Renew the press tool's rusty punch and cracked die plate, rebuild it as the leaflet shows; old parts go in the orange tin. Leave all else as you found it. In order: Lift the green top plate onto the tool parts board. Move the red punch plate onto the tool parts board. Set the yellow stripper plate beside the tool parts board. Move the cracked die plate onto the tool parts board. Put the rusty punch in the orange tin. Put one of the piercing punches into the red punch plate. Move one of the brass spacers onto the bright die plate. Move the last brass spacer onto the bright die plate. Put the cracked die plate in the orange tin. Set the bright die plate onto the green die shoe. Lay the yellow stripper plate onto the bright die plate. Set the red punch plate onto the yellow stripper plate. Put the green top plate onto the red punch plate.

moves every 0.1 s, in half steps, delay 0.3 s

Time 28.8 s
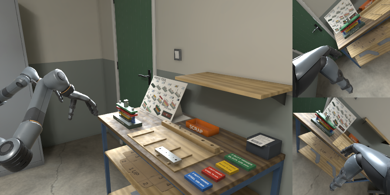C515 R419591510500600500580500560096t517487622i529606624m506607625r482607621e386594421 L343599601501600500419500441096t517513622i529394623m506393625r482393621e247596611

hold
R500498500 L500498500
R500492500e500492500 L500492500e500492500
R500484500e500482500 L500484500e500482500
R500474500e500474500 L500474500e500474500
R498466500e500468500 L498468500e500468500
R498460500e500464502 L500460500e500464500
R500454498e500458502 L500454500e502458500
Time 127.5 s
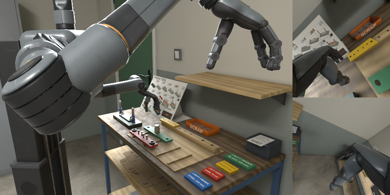C515 R551515373500600500600500493096t517487622i529606623m506607625r482607621e467518327 L510618601500600500415500448060t517492624i527415625m506415625r484415621e417572539

L568532469
L547522477
L524512488
hold
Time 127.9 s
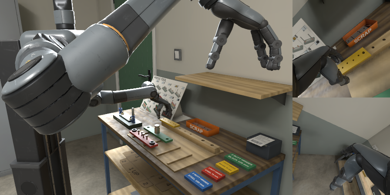C515 R551515373500600500600500493096t517487622i529606623m506607625r482607621e467518327 L529627592500600499415499447060t517492624i527415625m506415625r484415621e431577537

hold
hold
L500500500
hold
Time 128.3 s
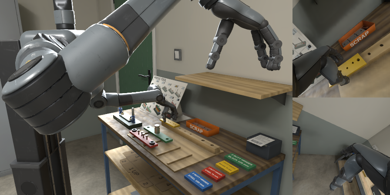C515 R551515373500600500600500493096t517487622i529606623m506607625r482607621e467518327 L534629590500600499415500447060t517492624i527415625m506415625r484415621e434578536

L500502500
L500502502
hold
L500500500
hold
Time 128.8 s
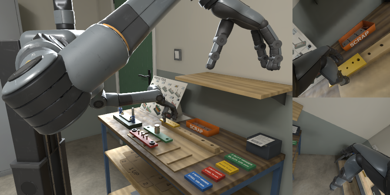C515 R551515373500600500600500493096t517487622i529606623m506607625r482607621e467518327 L533629590500600499415500447060t517492624i527415625m506415625r484415621e434578536

hold
L500508500r500502500
L498516500500500498500t500491500i500505500m500503500
L500520500t500499500i500502500m500502500
L500518502t500495500i500503500m500502500r500505500
L500512500t501485498i499509499m500506499r501507500
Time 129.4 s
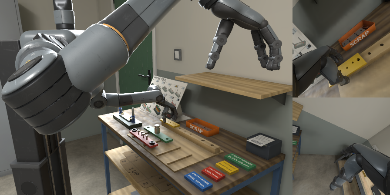C515 R551515373500600500600500493096t517487622i529606623m506607625r482607621e467518327 L533631590500600499415500447060t517492624i527415625m506415625r484416621e434578536

L500506500t500496500i500505500m500505500r500504500
Lt500502500i499509500m500510500r500505500
Lt500495500i500503500m500501500r500501500
Lt501481496i499509498m500502499r500502500
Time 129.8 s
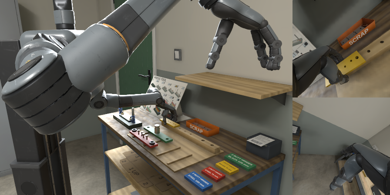C515 R551515373500600500600500493096t517487622i529606623m506607625r482607621e467518327 L533634590501600499415500447046t517483624i526422625m506420624r485421621e434578535

Lt503467491i499513497m500503498r500504499
Lt503466490i499516496m500506498r500505499
Lt503467490i498519496m500509498
L498484500t503468491
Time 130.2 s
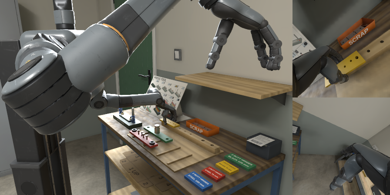C515 R551515373500600500600500493096t517487622i529606623m506607625r482607621e467518327 L533634590501600499415500447043t516483623i526424624m506422624r485423621e434578535

L494466503
L478450512
L453444521
L430448531
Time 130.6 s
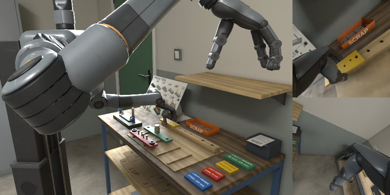C515 R551515374500600500600500493096t517487622i529606623m506607625r482607621e467518327 L533633590501600499415500447042t516481623i526423624m506422624r485423621e433578536

L417454537
L412458540
L412458540
L414458540
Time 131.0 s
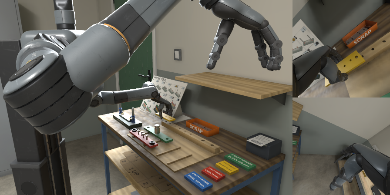C515 R551515373500600500600500493096t517487622i529606623m506607625r482607621e467518327 L522623595501600499415501447042t516481623i526423624m506423624r485423621e422574538

L414458540
L411458538500498502500
L411458538e451470497
L412458540
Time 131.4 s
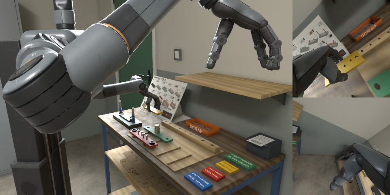C515 R551515374500600500600500493096t517487622i529606623m506607625r482607621e467518327 L503614605501600500415501447042t516481623i526423624m506423624r485423621e408567540

L412462540
L410466541
L410468541
L423476534
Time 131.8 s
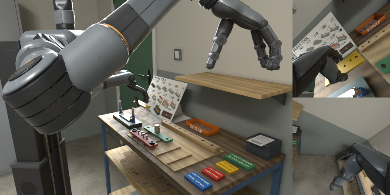C515 R551515374500600500600500493096t517487622i529606623m506607625r482607621e467518327 L484606613501600500415501447042t516481623i526423624m506423624r485423621e398560539

L444490526
L466518516
L481550507
L490576502
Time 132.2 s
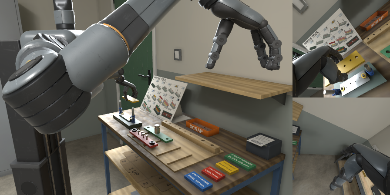C515 R551515374500600500600500493096t517487622i529606623m506607625r482607621e467518327 L466601621501600500415501447042t516481623i526423624m506423624r485423621e391554539

L492590501
L494580501
L496558501
L498530498
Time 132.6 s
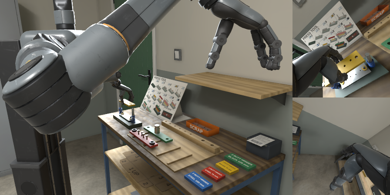C515 R551515374500600500600500493096t517487622i529606623m506607625r482607621e467518327 L462614623501600500415500447042t516481623i526423624m506423624r485423621e394558537

L500508498
hold
hold
hold
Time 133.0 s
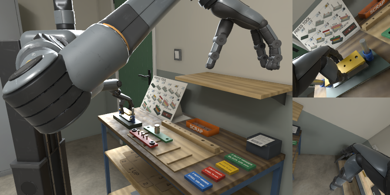C515 R551515374500600500600500493096t517487622i529606623m506607625r482607621e467518327 L461626624501600500415500447042t516481623i526423624m506423624r485423621e397561537

hold
hold
L498494498
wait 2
Lt504468490
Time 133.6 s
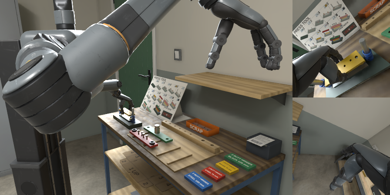C515 R551515374500600500600500493096t517487622i529606623m506607625r482607621e467518327 L461625624501600500415500447042t516481623i526423624m506423624r485423621e397561537

hold
hold
L497496496500500498500
hold
hold
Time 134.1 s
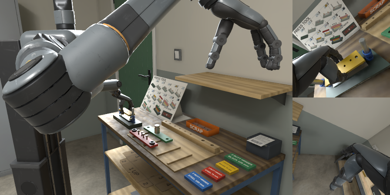C515 R551515374500600500600500493096t517487622i529606623m506607625r482607621e467518327 L461625624501600500415500447042t517481623i526423624m506422624r485423621e397561537

L500496498
L500502498
L500506498
L500508500
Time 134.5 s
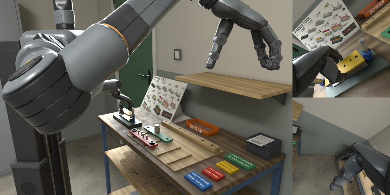C515 R551515374500600500600500493096t517487622i529606623m506607625r482607621e467518327 L461625623501600500415501447042t517481623i526423624m506422624r485423621e396561537

L500506500
L500506498
L500506498
L500506498
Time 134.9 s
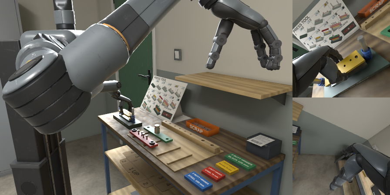C515 R551515374500600500600500493096t517487622i529606623m506607625r482607621e467518327 L461628623501600500415501447042t517481623i526423624m506422624r485423621e397561537

L500506498
L500506498
hold
hold
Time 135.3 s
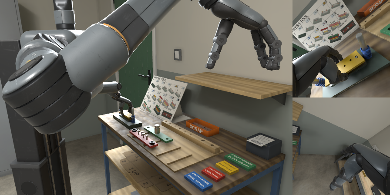C515 R551515374500600500600500493096t517487622i529606623m506607625r482607621e467518327 L461630623501600500415501447042t517481623i526423624m506422624r485423621e398562537

L500498500t503471492i499518496m500508498
L500502500t501487498i499508499m500504499r500502500
Lt500501500i500499500m500499500r500499500
L498496498
L500478498i500499500m500499500r500499500
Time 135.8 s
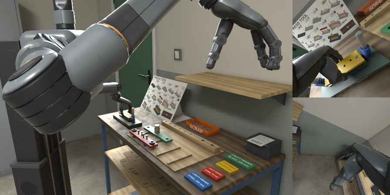C515 R551515373500600500600500493096t517487622i529606623m506607625r482607621e467518327 L461631623502600500415501447042t517482623i526423624m506422624r485423621e398562537

L501458494t500501500i500499500m500499500r500498500
L508434476t500502500i500497500m500497500r500497500
L515420459t500510500i501492500m500491500r499492500
L521414445t500508500i501494500m500493500r499494500
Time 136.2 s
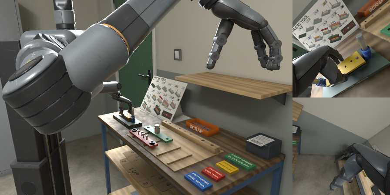C515 R551515374500600500600500493096t517487622i529606623m506607625r482607621e467518327 L461626623501600500415501447046t517483623i526421625m506421624r485421621e396561536

L523422439i500497500m500497500r500497500
L527446434
L530472428
L535494414
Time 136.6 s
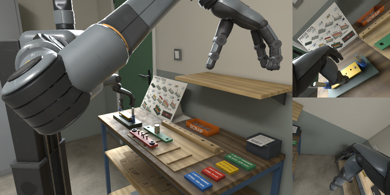C515 R551515373500600500600500493096t517487622i529606623m506607625r482607621e467518327 L465609612501600500415501447060t516491623i527415625m506414624r484414621e389558530

L539506403e501524441
L541516399e507528436
L541524401e511526435
L539534403e516526432
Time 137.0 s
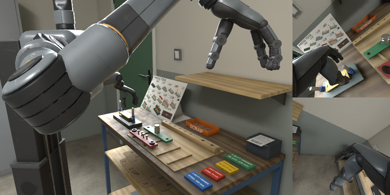C515 R551515374500600500600500493096t517487622i529606623m506607625r482607621e467518327 L472606594501600500416501447060t516492623i527415625m506414624r484415621e387560520

L538542406e510514441
L538544408e496496464
L536544408e487488484
L536546406e488488492
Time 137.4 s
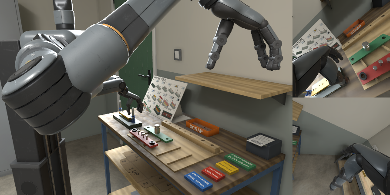C515 R551515373500600500600500493096t517487622i529606623m506607625r482607621e467518327 L481613573501600500416501446060t516492623i527415625m506415624r484415621e390565506

L535544410e493494497
L528536428e498498502
L519526450e499500504
L510514474e501500504
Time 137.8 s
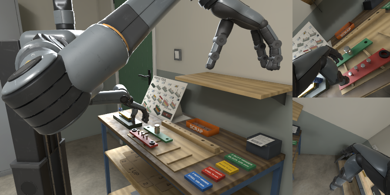C515 R551515373500600500600500493096t517487622i529606623m506607625r482607621e467518327 L489623553501600500416501446060t516492623i527415625m506415624r484415621e388563503

L503504491
hold
hold
hold
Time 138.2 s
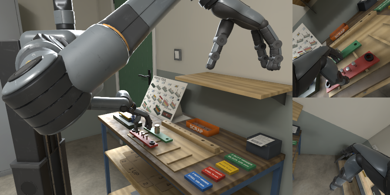C515 R551515373500600500600500493096t517487622i529606623m506607625r482607621e467518327 L492626546501600500416501446060t516492623i527415625m506415624r484415621e388563503

hold
L500500502
L499502504
hold
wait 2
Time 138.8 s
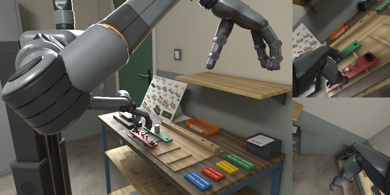C515 R551515373500600500600500493096t517487622i529606623m506607625r482607621e467518327 L491626546501600500416501446060t516492623i527415625m506415624r484415621e388563503

L500514498t500497500i500501500r500502500e498498513
L500530498500500502500t501490500i500505500m500502500e499498527
L500540500t500497500i500501500m500501500e499498531
L500542500t501491500i500505500m500503500e501500528
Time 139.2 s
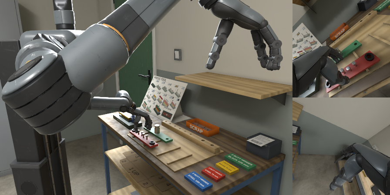C515 R551515373500600500600500493096t517487622i529606623m506607625r482607621e467518327 L491628546501600500416501446060t516491623i527415625m506415624r484415621e388563504

L500538500t500504500i500499500m500501500e502500520
L500530498t500499500i500503500m500502500r500503500e502502514
L500518500t500502500i499507500m500507500r501508500e501498514
L500508500t500501500i499511500m500512500r501512500e499496514
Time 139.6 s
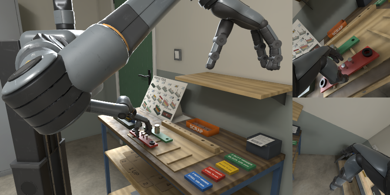C515 R551515374500600500600500493096t517487622i529606623m506607625r482607621e467518327 L491636546500600500416500446050t517484624i527419625m506417624r484417621e388563510

Li500505500m500512500r501510500e497496509
Lt500495500m500499500r500502500
Lt501480497i500507498m500499499r500503499
Lt502468493i499513497m500502498r500504499
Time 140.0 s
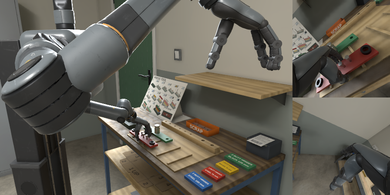C515 R551515373500600500600500493096t517487622i529606623m506607625r482607621e467518327 L492639546500600500416500446046t517488624i526425625m506426625r485426621e388563513

Lt502466491i499516496m500507498
Lt503467491i498520496m500509498
Lt503467491m500509498
L502498502
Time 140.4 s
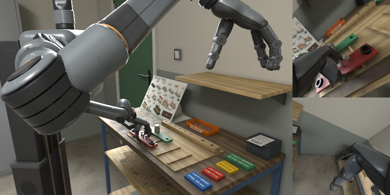C515 R551515373500600500600500493096t517487622i529606623m506607625r482607621e467518327 L491639546500600500416500446042t517483623i526425624m506424624r485425621e388563513

hold
hold
hold
hold
